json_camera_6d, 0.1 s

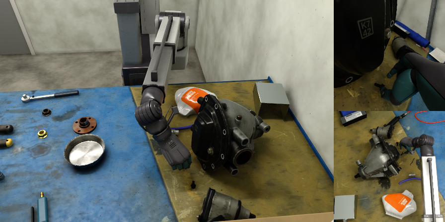R 61 179 907, 21 60 77, 59 55 -59, 12, tips 15 26 122, 15 68 123, 6 37 87, -9 31 79, -18 32 70. Camera 1703, 0 -73 -69
{"arm": {"position": [0.061, 0.179, 0.907], "rotation": [0.779, -0.579, 0.240, 0.592, 0.553, -0.586], "gripper": 0.012, "thumb": [0.015, 0.026, 0.122], "index": [0.015, 0.068, 0.123], "middle": [0.006, 0.037, 0.087], "ring": [-0.009, 0.031, 0.079], "little": [-0.018, 0.032, 0.070]}}

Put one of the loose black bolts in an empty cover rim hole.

{"arm": {"position": [0.058, 0.181, 0.910], "rotation": [0.784, -0.575, 0.234, 0.585, 0.557, -0.589], "gripper": 0.011, "thumb": [0.015, 0.026, 0.122], "index": [0.015, 0.069, 0.123], "middle": [0.006, 0.037, 0.087], "ring": [-0.009, 0.031, 0.078], "little": [-0.018, 0.032, 0.071]}}
